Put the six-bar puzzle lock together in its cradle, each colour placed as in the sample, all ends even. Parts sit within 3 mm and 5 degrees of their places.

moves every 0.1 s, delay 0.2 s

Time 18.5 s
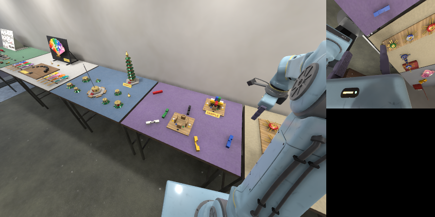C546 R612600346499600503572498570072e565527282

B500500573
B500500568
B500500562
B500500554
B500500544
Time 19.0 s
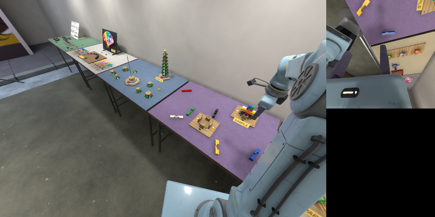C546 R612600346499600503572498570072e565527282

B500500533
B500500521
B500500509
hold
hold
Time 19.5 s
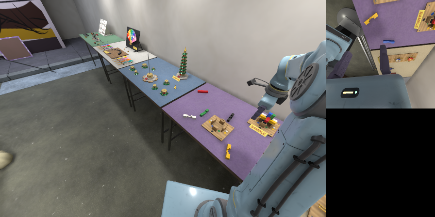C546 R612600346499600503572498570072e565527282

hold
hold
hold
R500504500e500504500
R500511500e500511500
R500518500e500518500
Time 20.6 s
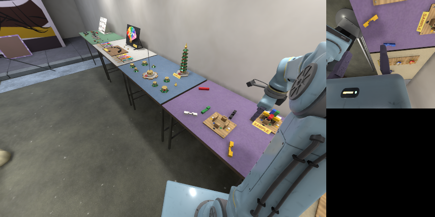C546 R612602346499600503572498570072e565527283

R500520500e500520500
R500520500e500520500
R500519500e500520499
R500514500e500520498
R500507500e500513498
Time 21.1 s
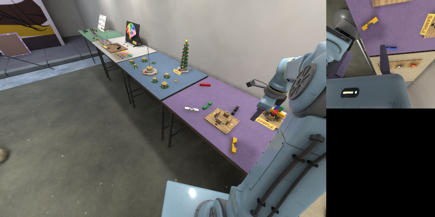C546 R612602346499600503572498570072e565526283

hold
hold
hold
hold
R497500503503495500468
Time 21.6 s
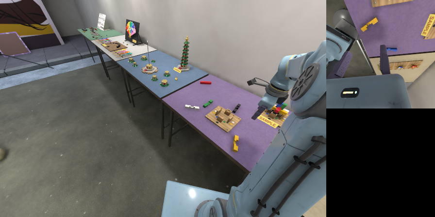C546 R612600346499600503572498570072e565526282

R493498507507488499500
R487497512512477497500
R483497516517468495500
R479496520518463492500
R476497522517462488500
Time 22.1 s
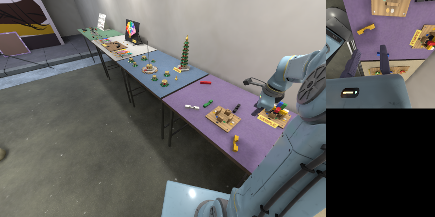C546 R608599350500599517552486585041e564525279

R472499524514462484500
R471499525512462481500
R469501527509463478500
R467503528506464475500
R465505528502465473500
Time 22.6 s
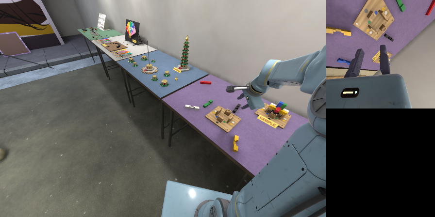C546 R592599364504589545469458585040e560523271

R464507528499466472500
R465509528495468472500
R466512528492469470500
R467514527488470470500
R467516526485471470500
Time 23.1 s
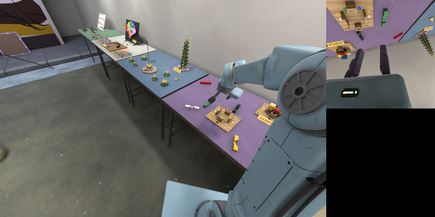C546 R573603379519585549411495545040e555525281

R469518524481472470500
R471519522479474471500
R474521521476476473500
R475523519473477474500
R478524517470479476500
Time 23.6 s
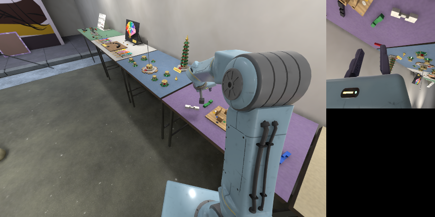C546 R557613392544583533415551486040e543535302

R478525516468480476500
R481527514466482478500
R483527511464484480500
R486527509464487483500
R488526507465489485500
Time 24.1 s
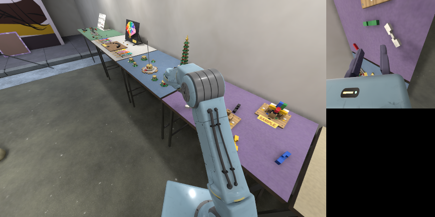C546 R546626400571571506455551427040e527558325

R491526506467491486500
R491530506468493488500
R492529505473495491500
R494522503483497494500
R496513501492499497500
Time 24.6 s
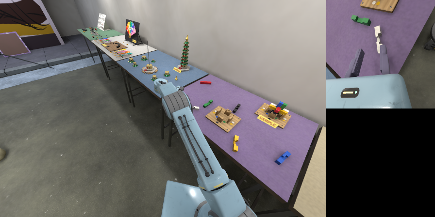C546 R540640404585550483475510404040e516584337

R498507501497500499500
hold
hold
hold
hold
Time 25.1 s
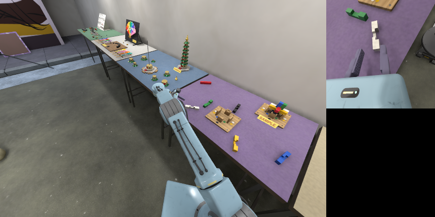C546 R539645405587544479477500403040e513597340

R503504500
R506509501500501500500
R508513501
R509515501
R509514500
R508512500
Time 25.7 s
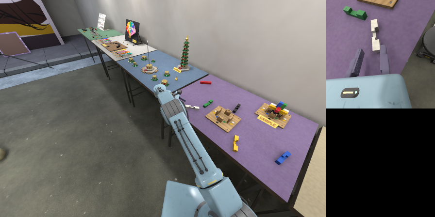C546 R542650405587544478476500403040e514599342

R505507500
R503505500
hold
hold
R500500500500500500496
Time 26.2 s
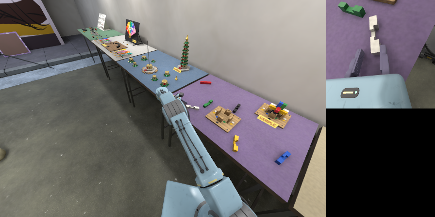C546 R545654405587544478476500403040e516600343

hold
R500500501500500500460
hold
R500500500
hold
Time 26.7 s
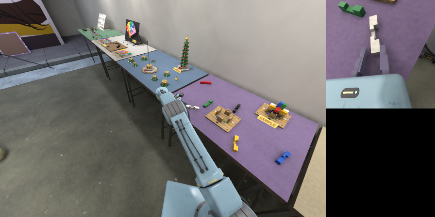C546 R545654405587544478476500403024e516601343

hold
hold
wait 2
R500496500
R500491500501500501500
R501483503503499504500
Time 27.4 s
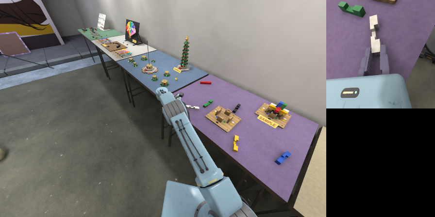C546 R545654405587544478476500403018e516601343

R504478508506497509500
R508477516512494519500e529452494
R511477523517490527500e544441490
R513480528520488529500
R512483532522488529500
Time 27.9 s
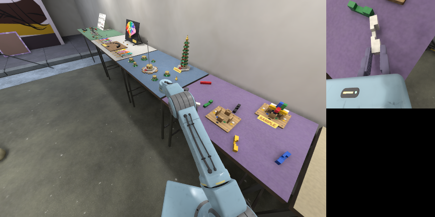C546 R548643412574567495483511402018e527581340

R516484538524487528500
R519486542524487526500
R522487547525486524500
R525489551526486521500
R528491554527487518500
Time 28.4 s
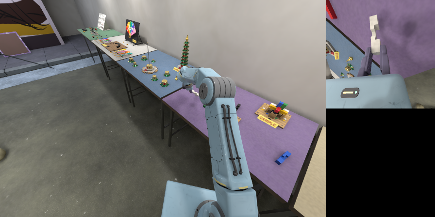C546 R556635430534586537492542410018e549566335

R532495556528488515500
R532500554527490511500
R532504554526492506500
R531509549525494502500
R526513539521497499500
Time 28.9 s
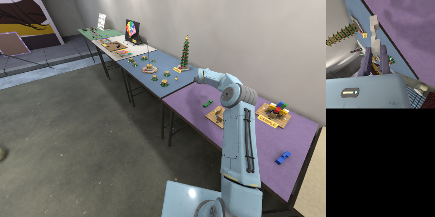C546 R572632462498558581494581442018e578583341

R522515533518499497500
R518516527515500495500
R514516519511501495500
R509512510507501497500
R505508504
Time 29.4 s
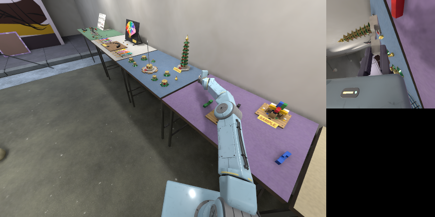C546 R582638478497533594499594467018e581609348

hold
hold
hold
hold
R503503500501500500500
R506505500503500500500
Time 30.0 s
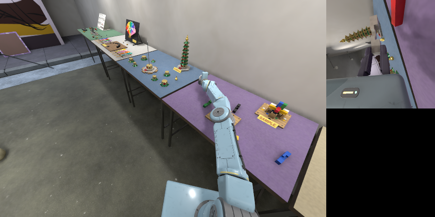C546 R584640480498529596500596471018e578619350

R507506500503500500500
R506506500503500500500
R504509500
R502511500
R500513500
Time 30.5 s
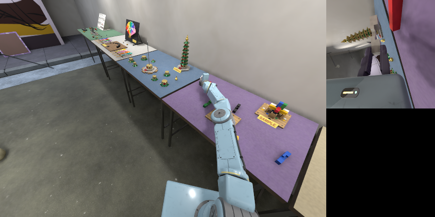C546 R586643480498525597500597475018e580622349

R499514500
R497510499
R495507496
R494504494501499500500
R497503491500500500500
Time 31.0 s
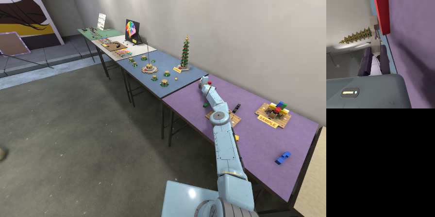C546 R586649479498524597500597476018e580624349

R499503491
R498502491
R494502488e497471498
R491502484e495467497
R492501484e496471496
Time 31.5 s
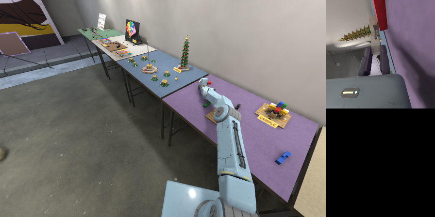C546 R585650476499523597501597477019e582613348

R494500487
R495492493
R497484499
R499480501
R499484501
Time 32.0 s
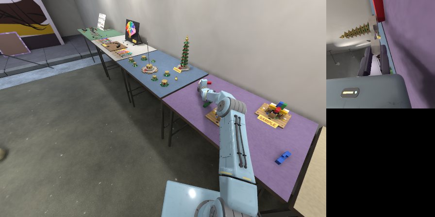C546 R582647469499524597500597476019e580598346

R500491501
hold
R500500500
hold
hold
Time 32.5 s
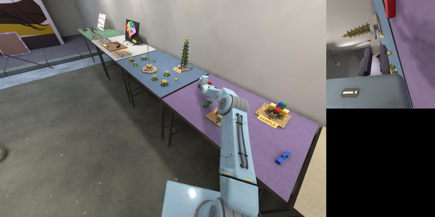C546 R582642469499524597500597476019e580595345

hold
R500499504498500500500
R501498509497500500500
R503497515495500500500
R504497519494500500500
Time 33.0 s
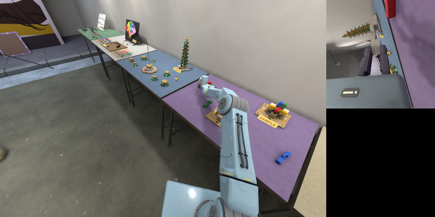C546 R582641470499525597500597475019e580596345

R503498518495500500500
R505501513497500500500
R507502506
R505502502500501500500
hold
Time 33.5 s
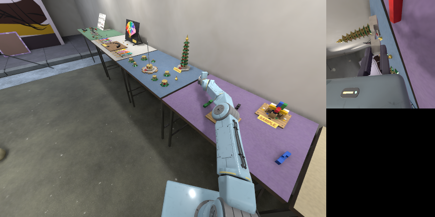C546 R583640478498534594501594466019e578614349

R499499500500500500500
R500500500
hold
hold
R497501501501503500500
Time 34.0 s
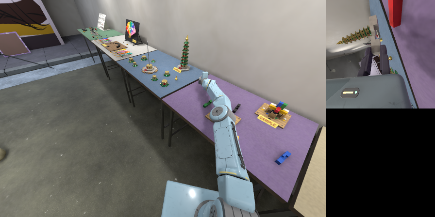C546 R584641479499534594500594466019e578616350

R496502502501506500500
R495501503501507500500
R497501503502507500500
R497500503502507499500
R497501503502508499500
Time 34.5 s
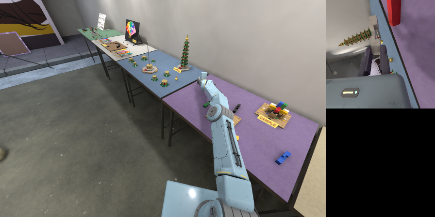C546 R583642479505533594498594467019e573615350

R496501503502508500500
R496502502502505500500
R498507501
R500513500
R501515500
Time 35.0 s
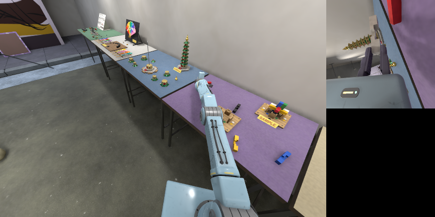C546 R581642481517530594494596471019e564618352

R500514499
R500513499
R496511497
R496510495499499500500
R502501493e481483499
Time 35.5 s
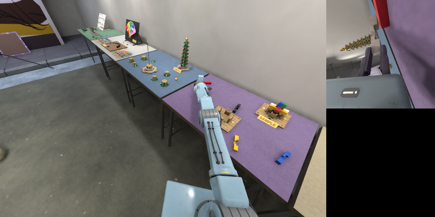C546 R581650480518529594494596471019e561621352

R508497489500501500500e474482501
R509496484e466479499
R510495480e467479498
R509497480e475483497
R507500482
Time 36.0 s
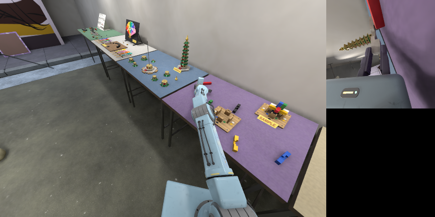C546 R583651475518529594494596471019e548612352

R507500482
R507499482
R506500481
R506501482
R506501482
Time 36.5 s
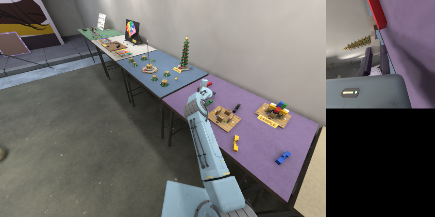C546 R586650465518529594494596471019e541606350

R507500482
R506500482
R506501482
R506500482
R506499485
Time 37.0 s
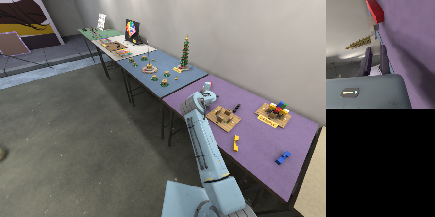C546 R590650455518529594494596471019e537600348

R504496489
R502491494
R500484499
R500480501e498488496
R500481501
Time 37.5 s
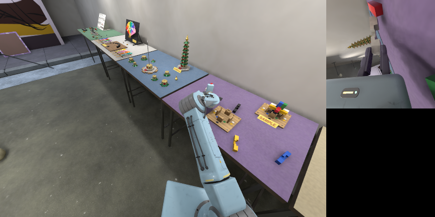C546 R592648448518529594494596471018e535594347

R500489500
R500495500
hold
hold
hold
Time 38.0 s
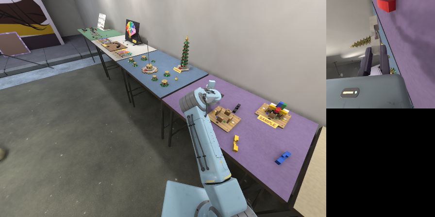C546 R592641448518529594494596471018e535590345

hold
R500496500
R500492500500500499500
R497487497497501494500
R493486494493501487500
R485489488486502477500
R480496483481503469500
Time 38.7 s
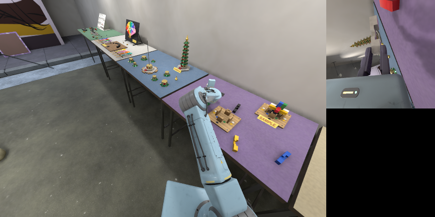C546 R591637447521531593500595468018e531587343

R472500478477503465500
R471506475475503465500
R471510475475502467500
R473514477476501469500
R476518480476501471500
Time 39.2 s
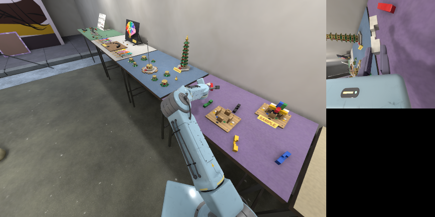C546 R580636438544544578542567439018e513585336

R478525481475501472500
R484528486480501478500
R491528492488501487500
R496522496494501494500
R499514498
